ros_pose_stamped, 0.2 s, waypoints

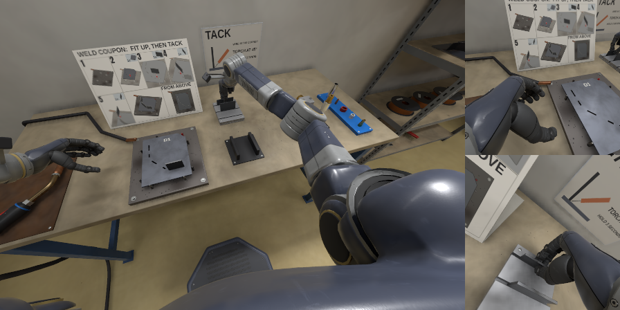R 754 -182 39, 0 0 -100, 100 -1 0, 0, tips 15 39 124, 24 53 126, 6 54 125, -10 40 63, -21 39 56. L 489 302 104, 2 -60 -80, -100 -4 0, 64, tips 15 -7 124, 21 -86 126, 4 -86 125, -12 -87 122, -27 -89 109. Base. Camera 104 -20 509, 56 -17 -81, -29 -96 0
right_pose: {position: {x: 0.7539, y: -0.1820, z: 0.0388}, orientation: {x: 0.710, y: 0.704, z: -0.001, w: 0.000}}
right_gripper: {position: 0.0000}
right_thumb: {thumb_x: 0.0152, thumb_y: 0.0391, thumb_z: 0.1244}
right_index: {index_x: 0.0243, index_y: 0.0528, index_z: 0.1261}
right_middle: {middle_x: 0.0057, middle_y: 0.0538, middle_z: 0.1246}
right_ring: {ring_x: -0.0098, ring_y: 0.0404, ring_z: 0.0630}
right_little: {little_x: -0.0211, little_y: 0.0395, little_z: 0.0564}
left_pose: {position: {x: 0.4894, y: 0.3025, z: 0.1045}, orientation: {x: 0.684, y: -0.656, z: 0.229, w: 0.220}}
left_gripper: {position: 0.0642}
left_thumb: {thumb_x: 0.0150, thumb_y: -0.0071, thumb_z: 0.1243}
left_index: {index_x: 0.0208, index_y: -0.0864, index_z: 0.1257}
left_middle: {middle_x: 0.0039, middle_y: -0.0863, middle_z: 0.1253}
left_ring: {ring_x: -0.0123, ring_y: -0.0872, ring_z: 0.1217}
left_little: {little_x: -0.0274, little_y: -0.0886, little_z: 0.1092}
base: {forward: 0.0000, left: 0.0000, turn_left: 0.000}

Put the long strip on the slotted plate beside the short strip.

right_pose: {position: {x: 0.7539, y: -0.1820, z: 0.0428}, orientation: {x: 0.709, y: 0.705, z: -0.001, w: 0.000}}
right_thumb: {thumb_x: 0.0163, thumb_y: 0.0550, thumb_z: 0.1187}
right_index: {index_x: 0.0216, index_y: 0.0431, index_z: 0.1224}
right_middle: {middle_x: 0.0053, middle_y: 0.0478, middle_z: 0.1221}
right_ring: {ring_x: -0.0097, ring_y: 0.0404, ring_z: 0.0583}
right_little: {little_x: -0.0207, little_y: 0.0402, little_z: 0.0532}
left_pose: {position: {x: 0.4891, y: 0.3023, z: 0.1046}, orientation: {x: 0.684, y: -0.659, z: 0.224, w: 0.218}}
left_gripper: {position: 0.0634}
left_thumb: {thumb_x: 0.0167, thumb_y: -0.0059, thumb_z: 0.1243}
left_index: {index_x: 0.0207, index_y: -0.0862, index_z: 0.1257}
left_middle: {middle_x: 0.0038, middle_y: -0.0857, middle_z: 0.1254}
left_ring: {ring_x: -0.0129, ring_y: -0.0867, ring_z: 0.1211}
left_little: {little_x: -0.0276, little_y: -0.0880, little_z: 0.1094}
base: {forward: -0.0001, left: 0.0000, turn_left: 0.000}
